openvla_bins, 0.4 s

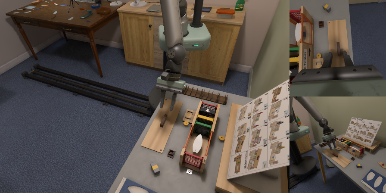R 95 42 811, -13 94 30, -91 -23 33, 35. Base. Camera 671, -6 -73 -68

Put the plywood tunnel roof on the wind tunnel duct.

126 138 137 127 127 128 80 128 128 128
